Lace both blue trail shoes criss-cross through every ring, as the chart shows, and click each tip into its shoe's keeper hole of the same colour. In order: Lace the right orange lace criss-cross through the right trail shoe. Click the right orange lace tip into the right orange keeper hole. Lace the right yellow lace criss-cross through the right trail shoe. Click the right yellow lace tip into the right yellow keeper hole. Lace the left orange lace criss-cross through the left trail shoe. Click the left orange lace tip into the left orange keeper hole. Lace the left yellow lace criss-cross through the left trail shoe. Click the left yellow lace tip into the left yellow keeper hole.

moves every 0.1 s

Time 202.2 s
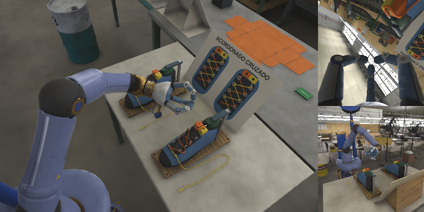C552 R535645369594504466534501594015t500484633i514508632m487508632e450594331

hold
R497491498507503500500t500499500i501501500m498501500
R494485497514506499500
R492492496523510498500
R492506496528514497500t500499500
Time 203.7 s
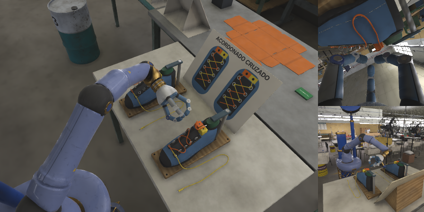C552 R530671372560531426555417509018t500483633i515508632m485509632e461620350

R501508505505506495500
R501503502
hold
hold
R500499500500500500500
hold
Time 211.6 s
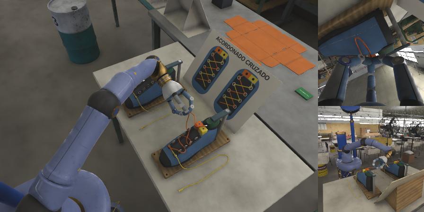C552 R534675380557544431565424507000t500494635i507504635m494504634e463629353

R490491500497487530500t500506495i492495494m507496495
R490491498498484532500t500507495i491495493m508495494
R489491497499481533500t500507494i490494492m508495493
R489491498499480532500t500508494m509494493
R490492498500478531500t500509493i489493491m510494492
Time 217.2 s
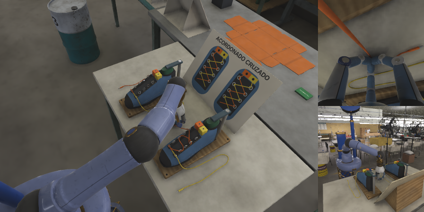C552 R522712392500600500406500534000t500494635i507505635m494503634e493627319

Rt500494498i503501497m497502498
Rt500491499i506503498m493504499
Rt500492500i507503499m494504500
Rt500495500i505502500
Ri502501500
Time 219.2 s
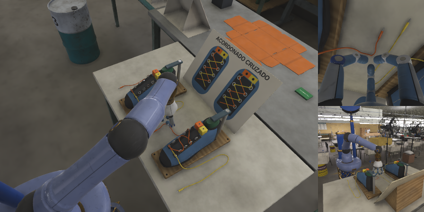C552 R513702389500600500455500589015t500484633i513508633m487508633e487613316

hold
R492506496500498500500
R485513492500497500500
R481516490500496500500
R480517490500496500500
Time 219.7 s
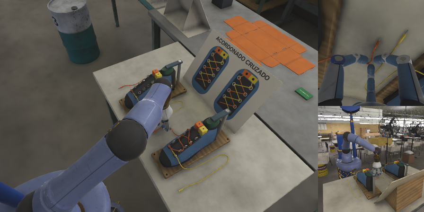C552 R507707386500600500451500587015t500484633i513508633m487508633e486612314

R483517491500497500500
R487514493500498500500
R493508496
hold
hold
R500500500
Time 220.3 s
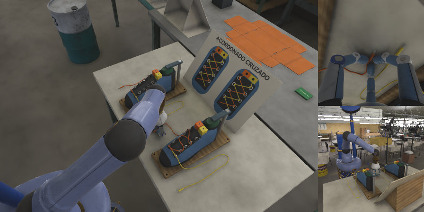C552 R502712383500600500449500586015t500484633i513508633m487508633e486611313

hold
R500501500
R500502500
R500503500
R500504500
R500504500
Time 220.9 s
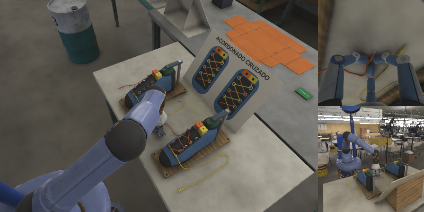C552 R502713384500600500449500586014t500484632i513508632m487508632e486611314

R500499500
R500499500
hold
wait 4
R499501499t500503500i498499500m503499500
Rt500506500i496498500m504497500
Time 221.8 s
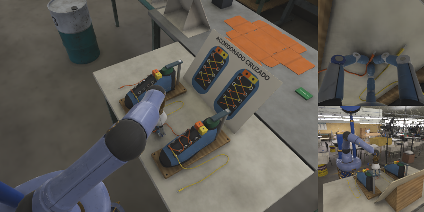C552 R502713383500600500449500586012t500486633i512507632m488507633e486611314

Rm504497500
Rt500505500i496498500m504497500
Rt500499500i496497500m504498500
Rt500499500i496497500m505497500
Ri495497500
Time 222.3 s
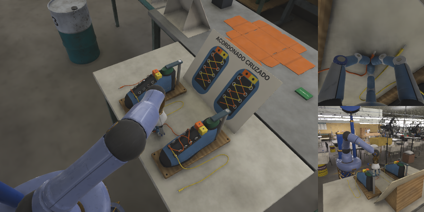C552 R502713383500600500449500586003t500488633i508505633m493504633e486611314

Ri495497500m505497500
Ri495497499m505497499
Ri494496499m506497499
hold
R501502499t500502499i497499498m503499498
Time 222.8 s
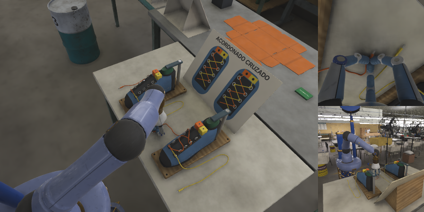C552 R501713384500600500449500586001t500487634i506503635m494502635e486611314

Rt500504497i494497495m506498495
Rt500507496i491495493m509496493
Rt500507496i490495493m510496493
Rt500507496i490494492m511495492
hold
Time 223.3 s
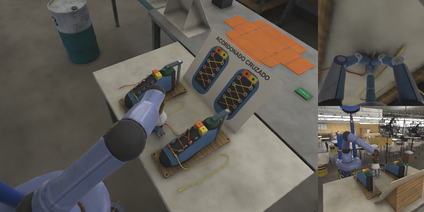C552 R502713383500600500449500586001t500488633i506504634m494502634e486611314

hold
hold
hold
R500500500
hold
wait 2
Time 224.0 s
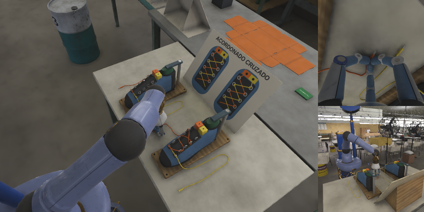C552 R502713383500600500449500586001t500488633i506504634m494502634e486611314

Ri491494493m510496493
Rt500504497i495497495m505499495
Rt500500499i502501498m498503498
Rt500498500i505503499m494505499
Rt500498500
hold
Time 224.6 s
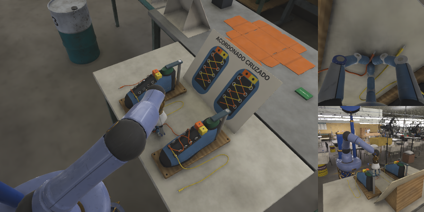C552 R502713383500600500449500586009t500487633i510506633m489506633e486611314

hold
hold
R501497501t500498500i502501500m498501500
R502491502
R502488503
R501492502
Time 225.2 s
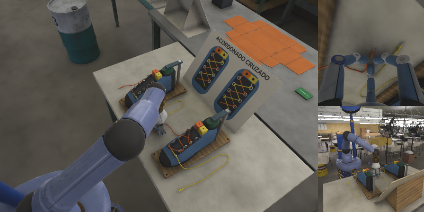C552 R502710384500600500449500586014t500485633i513508633m487507633e485610314

hold
hold
R499505498500499500500
R499510497500498500500
R499509497
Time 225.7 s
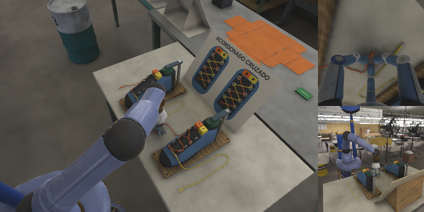C552 R502711384500600500448500585014t500485633i513508633m487507633e486611314

hold
hold
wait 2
R500501500
R500502500
R500503500
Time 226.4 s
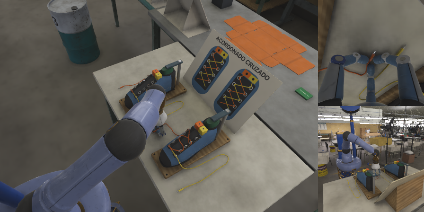C552 R502713384500600500447500585014t500485633i513508633m487507633e486611314

R500503500
R500500500
Ri501500500
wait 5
R499500500t500503500i498499500m503499500
Rt500505500i496498500m505498500
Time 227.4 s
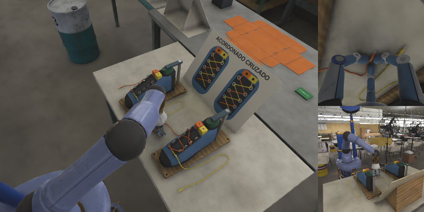C552 R502713384500600500447500585012t500486633i513507633m488507633e486611314

Rt500505500
Rt500505500i496498500m504497500
Rt500502500i496497500m504497500
Rt500499500i500499500m505497500
R500501499i501500499m505497499
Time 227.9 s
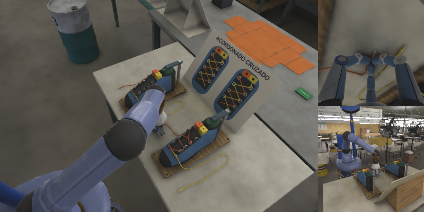C552 R502713384500600500447500585003t500489633i509506633m493504633e486611314

Rm506497499
Rm505497500
Rt500501500m503498500
Rt500503498i496498498m502498497
Rt500506497i493496496m505497495
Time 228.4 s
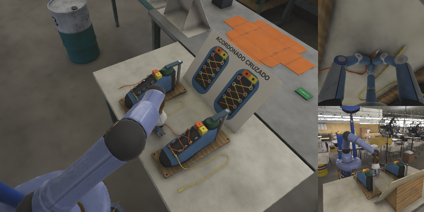C552 R502713383500600500447500585001t500489633i510505632m497502633e486611314

R500501500t500507496i492495495m507496493
hold
hold
Rt500504498i496498498m504497496
hold
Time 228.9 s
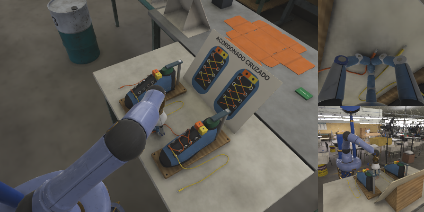C552 R502713383500600500447500585000t500490633i508505632m497503633e486611314

hold
Rt500502498i498499498m501498497
Rt500499499i501500499m496501499
Rt500497500i503501501m493503500
Rm493504500
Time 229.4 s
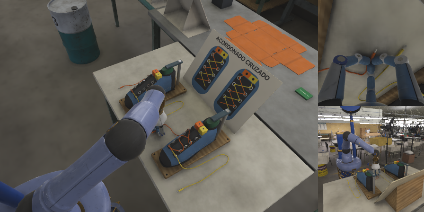C552 R502713383500600500447500585005t500488632i510506632m492505632e486611314

Ri502501501m495503501
R500498500t500496501i503502501m496502501
R501491502i504502500
R502486504t500498500i503502500m498501500
R502490503i501501500
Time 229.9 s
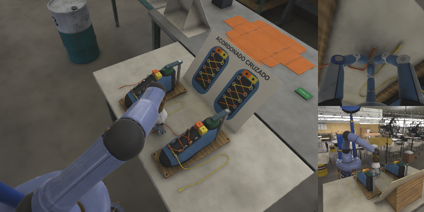C552 R502709384500600500447500585015t500485633i514508632m487507633e485610314

hold
R500500500
hold
R499500499
R497502497500498501500
R495504494500497501500
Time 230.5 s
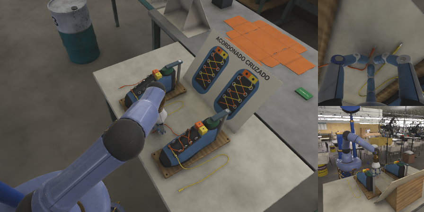C552 R501710384499600500446500584015t500485633i514508633m487508632e485610313

R496507495
R497507497500499500500
R499505499
hold
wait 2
R500500500
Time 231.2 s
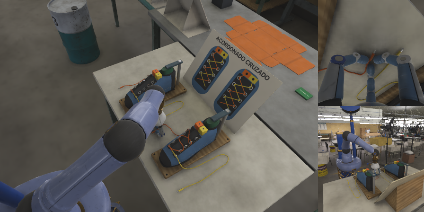C552 R501712383499600500445500583015t500485633i514508633m487508632e485610313

R500502500
R500503500
R500503500
R500503499
R500500500
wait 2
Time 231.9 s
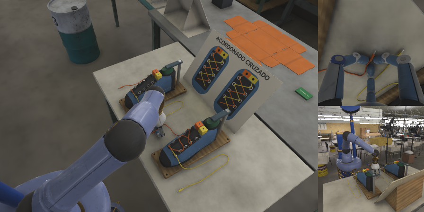C552 R501713383499600500445500583015t500485632i513508632m487508632e486610313

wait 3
R500500499
R499500499t500503500i498498500m502499500
R499500499t500505500i496497500m504498500
hold
Rt500504500i496498500m504498500
Rt500502500i498499500m504498500
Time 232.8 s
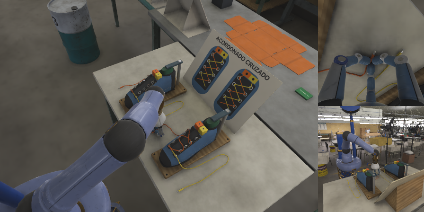C552 R500713382499600500445500583006t500490633i510506633m490506633e486610313

Rt500499500i501500500m504497500
Ri501500500m505497500
Rm505497500
Rm505497500
Rm505497500
